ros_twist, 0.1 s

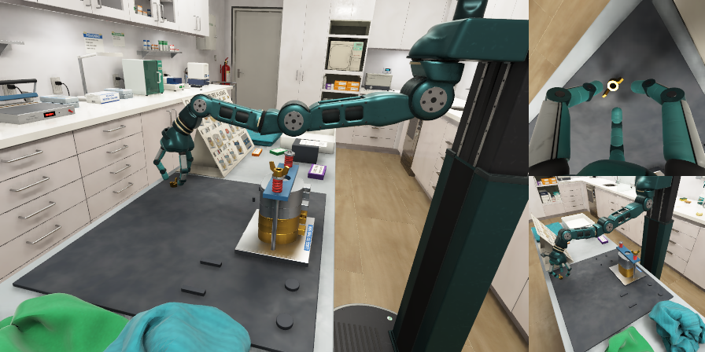R 766 19 924, 8 0 -100, -97 -21 -8, 50, tips 0 -33 152, 29 17 152, -29 17 153. Base. Camera 397 826 1287, 10 -92 -38, -99 -13 5

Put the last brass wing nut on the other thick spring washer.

twist: {linear: {x: -0.002, y: 0.002, z: -0.053}, angular: {x: 0.00, y: 0.00, z: 0.00}}
gripper: {position: 0.049}
thumb: {thumb_x: 0.000, thumb_y: 0.000, thumb_z: 0.000}
index: {index_x: 0.000, index_y: 0.000, index_z: 0.000}
middle: {middle_x: 0.000, middle_y: 0.000, middle_z: 0.000}
cmd_vel: {linear: {x: 0.000, y: 0.000}, angular: {z: 0.00}}
